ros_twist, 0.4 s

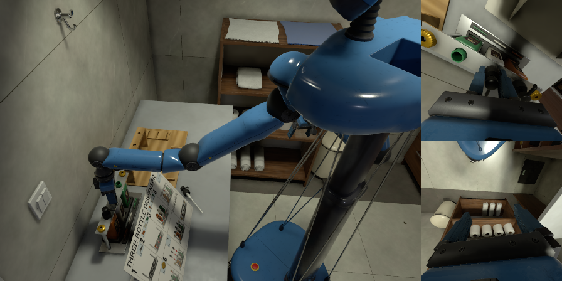R 250 -230 959, 24 -2 -97, 45 89 9, 94. L 455 691 989, 0 0 -100, -92 40 0, 31. Base. Camera -352 888 1979, 56 -49 -67, -64 -77 2

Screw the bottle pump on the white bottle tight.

right_twist: {linear: {x: 0.000, y: 0.000, z: 0.000}, angular: {x: 0.00, y: 0.00, z: 0.00}}
right_gripper: {position: 0.094}
left_twist: {linear: {x: 0.000, y: 0.001, z: 0.000}, angular: {x: 0.01, y: 0.00, z: 1.95}}
left_gripper: {position: 0.001}
cmd_vel: {linear: {x: 0.000, y: 0.000}, angular: {z: 0.000}}
